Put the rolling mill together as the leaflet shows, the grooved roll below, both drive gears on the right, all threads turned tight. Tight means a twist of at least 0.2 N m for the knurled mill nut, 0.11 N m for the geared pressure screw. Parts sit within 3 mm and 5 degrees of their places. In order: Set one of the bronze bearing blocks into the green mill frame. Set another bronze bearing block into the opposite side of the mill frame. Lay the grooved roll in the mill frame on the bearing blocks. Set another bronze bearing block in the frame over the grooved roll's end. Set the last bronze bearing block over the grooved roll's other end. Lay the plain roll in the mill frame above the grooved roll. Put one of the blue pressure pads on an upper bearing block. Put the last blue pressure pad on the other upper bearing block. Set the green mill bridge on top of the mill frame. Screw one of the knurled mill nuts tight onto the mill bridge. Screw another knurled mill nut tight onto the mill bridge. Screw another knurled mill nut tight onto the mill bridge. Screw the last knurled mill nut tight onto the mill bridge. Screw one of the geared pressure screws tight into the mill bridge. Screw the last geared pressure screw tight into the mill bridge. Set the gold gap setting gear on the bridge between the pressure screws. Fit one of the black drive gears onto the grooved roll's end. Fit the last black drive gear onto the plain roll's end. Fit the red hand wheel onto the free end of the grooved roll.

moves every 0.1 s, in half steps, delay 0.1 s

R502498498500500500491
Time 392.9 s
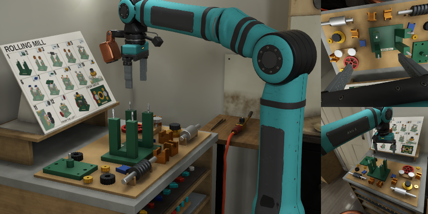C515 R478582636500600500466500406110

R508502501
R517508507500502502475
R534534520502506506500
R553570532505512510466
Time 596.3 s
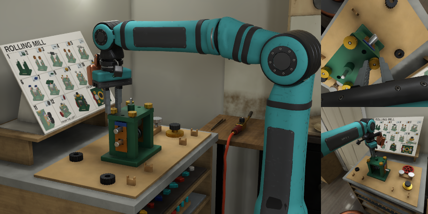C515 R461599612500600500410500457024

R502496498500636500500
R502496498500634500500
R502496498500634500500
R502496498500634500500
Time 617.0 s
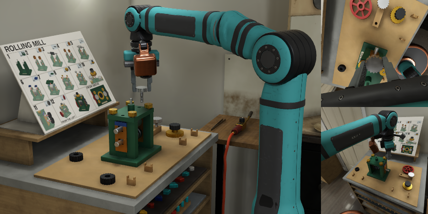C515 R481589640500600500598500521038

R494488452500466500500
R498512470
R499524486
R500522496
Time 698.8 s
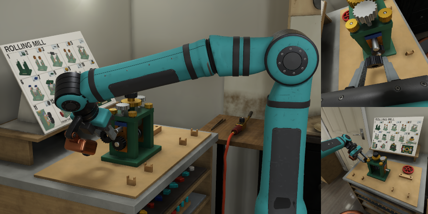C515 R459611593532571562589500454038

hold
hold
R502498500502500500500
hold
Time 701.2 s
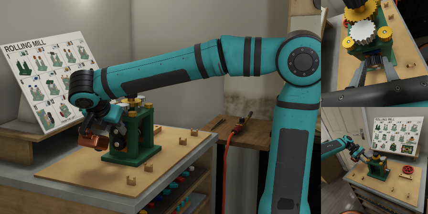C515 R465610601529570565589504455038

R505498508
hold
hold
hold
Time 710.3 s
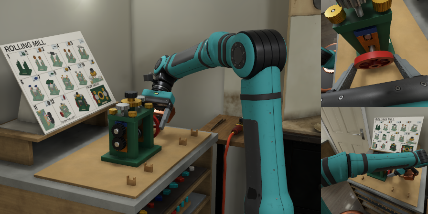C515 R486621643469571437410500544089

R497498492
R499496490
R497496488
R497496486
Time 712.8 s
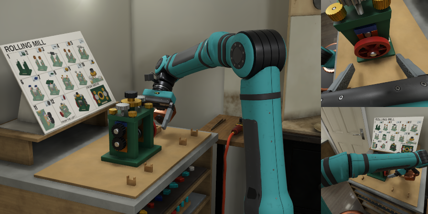C515 R488621647469571437410500544100

R530472556506500498500
R519442535514500493500
R511412515533500484500
R509394509550500474500
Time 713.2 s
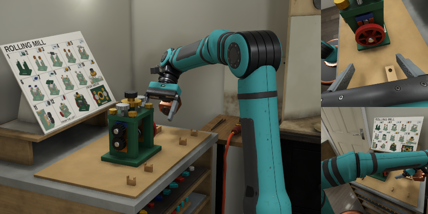C515 R492615656470574440410500544100

R507402508550500476500
R504422506537500483500
R502456504
hold
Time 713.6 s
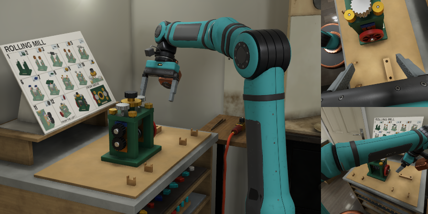C515 R493600658481590462410500544100

hold
hold
hold
hold
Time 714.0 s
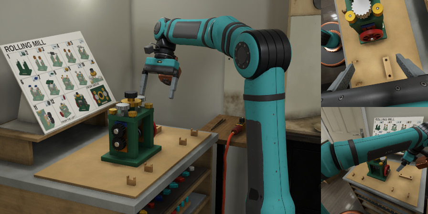C515 R493599658481591462410500544100

hold
hold
hold
hold
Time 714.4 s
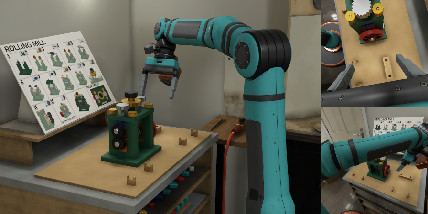C515 R493599658481591462410500544100

done
